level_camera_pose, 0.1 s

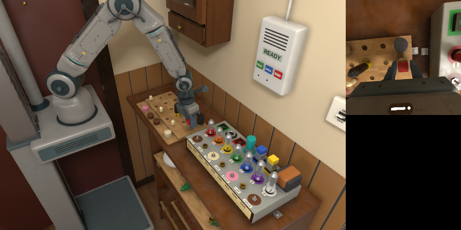R 44 726 891, 12 99 7, 48 0 -88, 36. Base. Camera 776, -3 61 79, 100 5 0
R511681473512599507548500412036 B500500500

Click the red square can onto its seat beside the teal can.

R511686473512599507548500412036
